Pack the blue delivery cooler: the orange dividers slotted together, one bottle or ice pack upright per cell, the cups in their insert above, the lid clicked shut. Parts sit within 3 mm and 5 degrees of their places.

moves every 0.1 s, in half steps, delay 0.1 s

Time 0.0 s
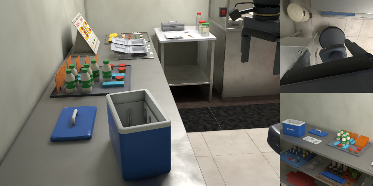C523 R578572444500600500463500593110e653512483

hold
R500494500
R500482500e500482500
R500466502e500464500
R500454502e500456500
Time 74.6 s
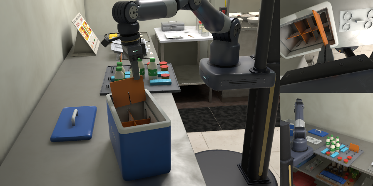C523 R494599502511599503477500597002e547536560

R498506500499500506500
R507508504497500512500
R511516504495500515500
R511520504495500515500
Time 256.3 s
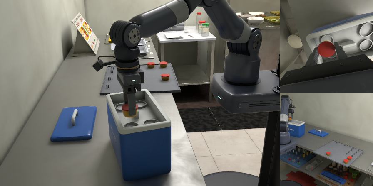C523 R488607456500600500477500597049e550526510

R505520507
R504540511500500502500
R502544509
R503536505
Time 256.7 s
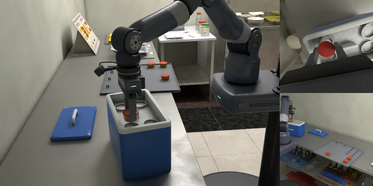C523 R489614458499600500477500597049e550527510

R502530502
R502524502
R502514502
hold
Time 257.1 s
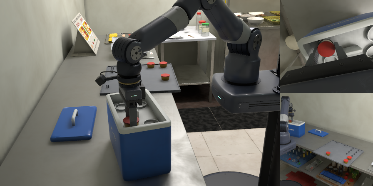C523 R489619458499600500477500597049e549528509

hold
R502498502500500502512
hold
hold
hold
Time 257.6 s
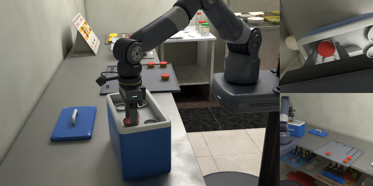C523 R489619458499600500477500597061e549528509

R502484502
R502458502
R504442519500506500500
R508442551502516500500
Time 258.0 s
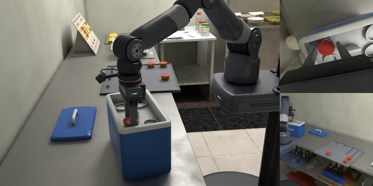C523 R489614458498600500477500597061e551525511

R509452582504522501500
R511470601506522501500
R511486609506522501500
R511494609504520501500
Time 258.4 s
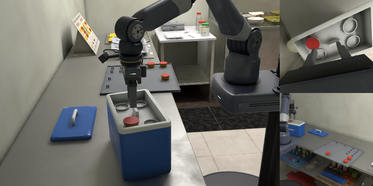C523 R490606476498600503492497600061e556513522

R513500611503518503500
R513502611503518503500
R513504611504518501500
R511506613504518501500
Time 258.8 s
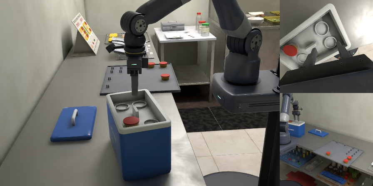C523 R493606499497600506506494600061e560506533

R511508613503518503500
R513508611503518503500
R513510609503516503500
R511510609503516503500
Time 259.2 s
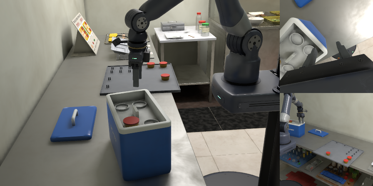C523 R495608523496600508520493598061e564501543

R511512611504516501500
R513512613504516501500
R511512611503516503500
R511514611505516503500
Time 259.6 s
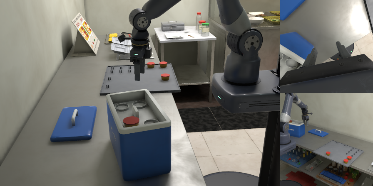C523 R498611547496599511531491595061e565499552

R513516611505516503500
R513514609503516503500
R511514609503516503500
R511516609503516503500
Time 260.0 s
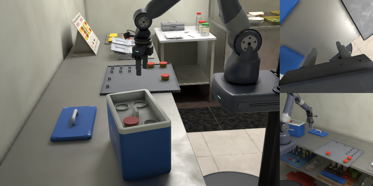C523 R500614570496599514543490590061e565499560

R511516609503516503500
R511516609503516505500
R511516609503516505500
R512516607503514503500
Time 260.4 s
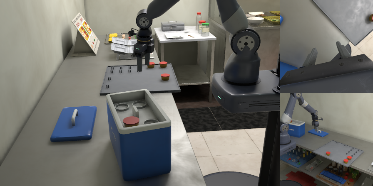C523 R502618593495599516553489584061e564501570

R511516609505514503500
R511516609505516505500
R512516607503516505500
R511516609503516503500
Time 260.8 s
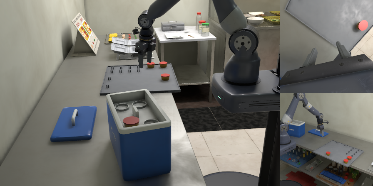C523 R505622617494598519563489577061e562505581

R511516609503516503500
R512518607503516505500
R512518607503516505500
R512518605505516505500
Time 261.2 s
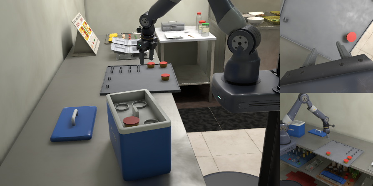C523 R507626640494598521572490569061e560511593

R512518607505516505500
R512518607503516505500
R512520605503516505500
R512520607503516505500
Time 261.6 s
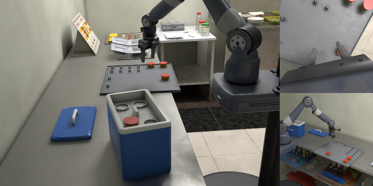C523 R509630663493597523580491559061e559519606

R512520605503516505500
R510520604505518507500
R510522604505518507500
R512524605505518507500
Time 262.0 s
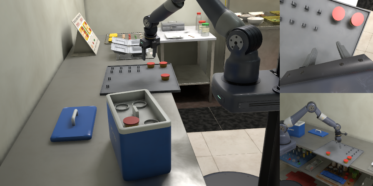C523 R512635687492596526587494548061e559531618

R513528603503518507500
R511530601505520507500
R508524575505516507500
R505512536
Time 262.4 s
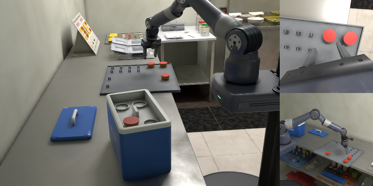C523 R514641709492595529593497536061e560548629

R501500506502502500500
hold
R500498498500500500500
hold
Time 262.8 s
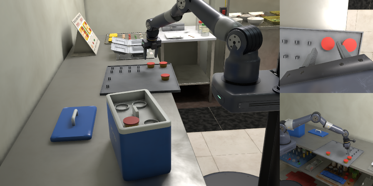C523 R514642711492595530594497534061e560549629

hold
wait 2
R499498494
hold
hold
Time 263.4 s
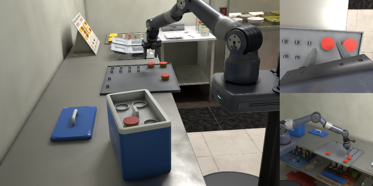C523 R514642711492595530594498534061e560548629

hold
R503510515502506502500
R504522529503512505500
R505520524501510504500
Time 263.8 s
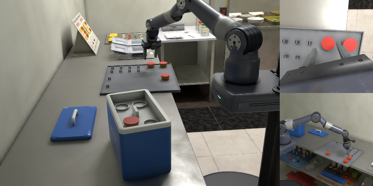C523 R514644713492595531595498531061e560552631

hold
R502498498
hold
R501502496
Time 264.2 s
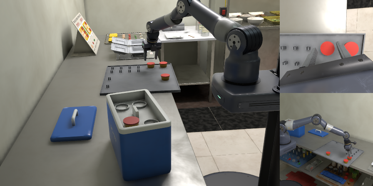C523 R515646715491595531596500528061e560554632

R501518494
R502534492
R502542492
R501536494
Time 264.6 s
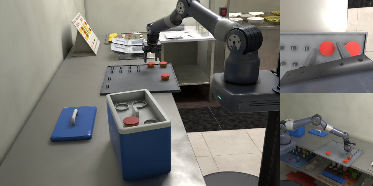C523 R515651714491595531596500528061e559557632

R500520498
hold
hold
hold
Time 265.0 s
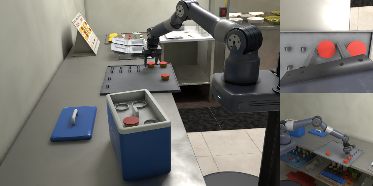C523 R515655714491595531596500528061e559559632

R500498498500500500497
hold
R500498498500500500497
hold
R502498498500500500497
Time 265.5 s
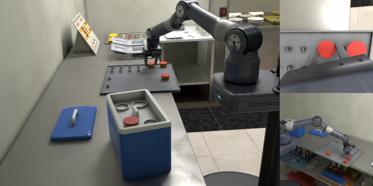C523 R515655714491595531596500528055e559559633

hold
R500498498500500500497
R500498498
R500498498502500500497
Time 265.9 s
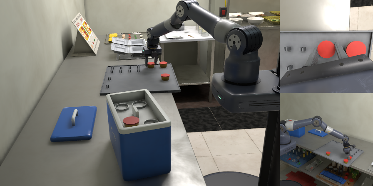C523 R515655714491595531596500528050e559559633

hold
R500486490500496500500
R498464479498490498500
R494448454497484497500
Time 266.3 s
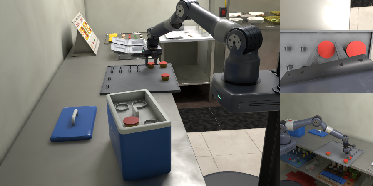C523 R515653713491595531595499530049e559555631

R488448422497478497500
R483454398497476497500
R484462392497478497500
R484466392497478497500
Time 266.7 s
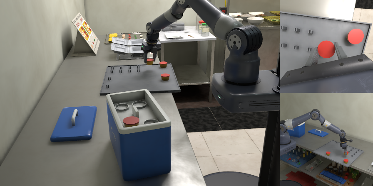C523 R512643696488595527589498545049e559536622

R485468390497478497500
R483468390497480497500
R483470388497480497500
R485472390497480497500
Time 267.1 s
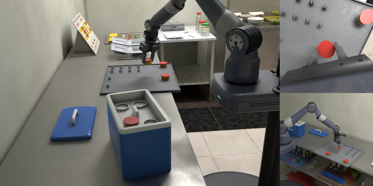C523 R508636672486596524581497558049e558523609

R483472390496480499500
R483472390496480499500
R484474392498480500500
R483474390498480500500
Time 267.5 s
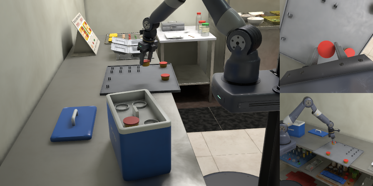C523 R504631649484597520571498570049e559513596

R483474390496482499500
R483474388496482499500
R485476390498482500500
R483476390498480500500
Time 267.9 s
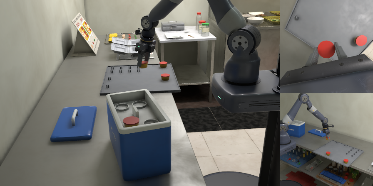C523 R500625625482597516561499579049e561506584

R483476390498480500500
R483476390498482502500
R483476388498482502500
R483476388498482502500
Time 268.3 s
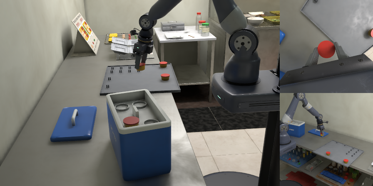C523 R496620601479597512549499587049e563501572

R485478390498482500500
R484478392498480500500
R482478392498480502500
R483476390498482502500
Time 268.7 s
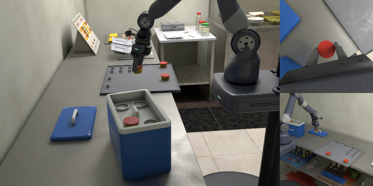C523 R493616577478597509536500593049e566499562

R485478390498480502500
R485478390500480502500
R483478388499480504500
R483478390499480504500
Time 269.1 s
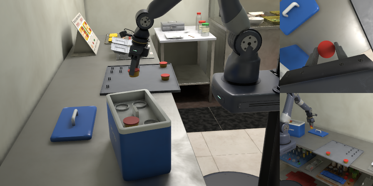C523 R489611553476597505523500597049e567498554

R484480392498480502500
R483482390498480502500
R483482390499480504500
R483484390499478504500
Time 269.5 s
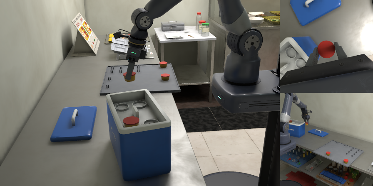C523 R485607529473596501508501600049e566500545

R483484388499476504500
R483488390499476504500
R485492390499476506500
R488500405501476506500
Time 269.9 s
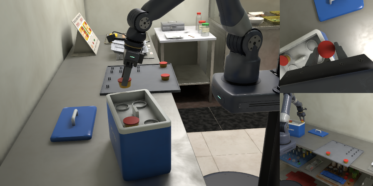C523 R481605505471596497490501600049e562503536

R492510433501478504500
R494512462499484504500
R499506487
hold
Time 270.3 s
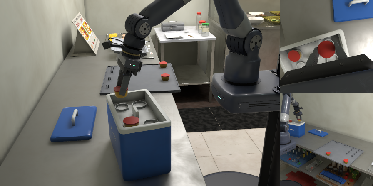C523 R479607492469595493477499597049e560506531

hold
hold
hold
hold
R501498506
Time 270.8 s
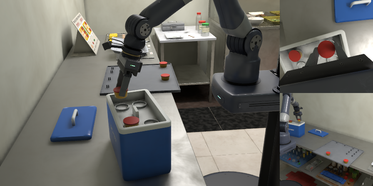C523 R479607492468595493477500597049e560506532

hold
hold
R503498503
hold
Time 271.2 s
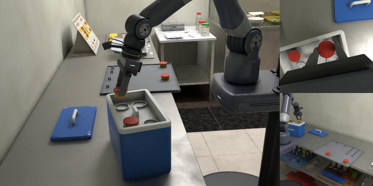C523 R479607493468595493477500597049e560506532

R502498502
R501514504
R502536509
R502544509
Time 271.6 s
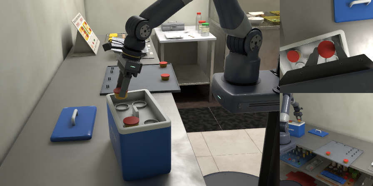C523 R479610493468595493477500597049e559507531

R503540507
R502532502
R502528502
R502518502
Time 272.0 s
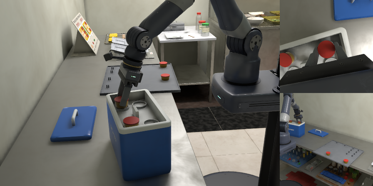C523 R479618494469595493477500597049e556510530

hold
hold
R503500503500500500512
hold
hold
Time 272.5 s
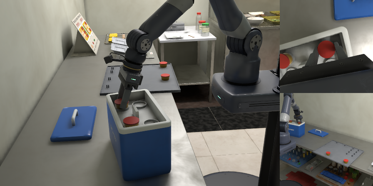C523 R479619494468595493477500597055e555510530

hold
R500490500
R500466502
R504446511498504500500
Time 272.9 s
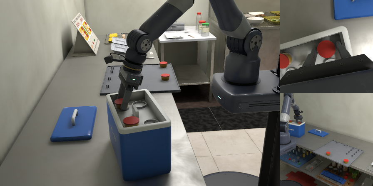C523 R479618494469595493477500597061e556509530

R514440538495516495500
R523450566491526492500
R530470590492532490500
R535490604492532490500
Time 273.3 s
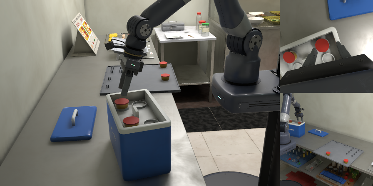C523 R482607503471595493490505599061e563502539

R535504606493530492500
R535510606495528493500
R535514606495526493500
R535518606495526493500
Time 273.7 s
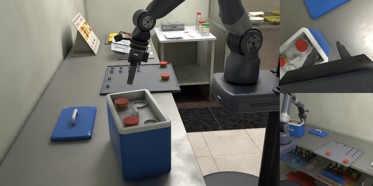C523 R490608526476597494513509599061e568498548

R534520601495526493500
R534522601497526493500
R534522601497524493500
R535524602497524493500
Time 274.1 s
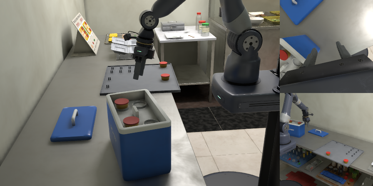C523 R497613548479598495532512594061e570497556

R535526604497526493500
R533526603497524493500
R533526603497524493500
R534526601499524494500
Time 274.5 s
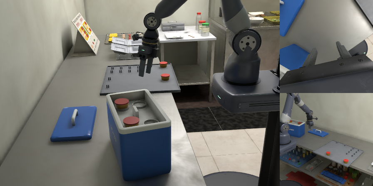C523 R504618570483598495549512586061e569497564

R534528601499524494500
R534528599499524494500
R534528599499524494500
R534528601499524494500
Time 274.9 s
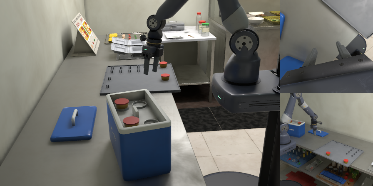C523 R511624591487599497564511576061e567500575

R533528603499526494500
R532528601499526494500
R534530601501526494500
R534530599501524494500
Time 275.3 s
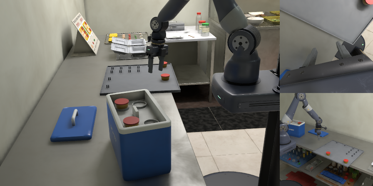C523 R518631613491600497578509562061e565505587

R534530601501526494500
R532530599501528494500
R532530599501528494500
R532530597501528494500
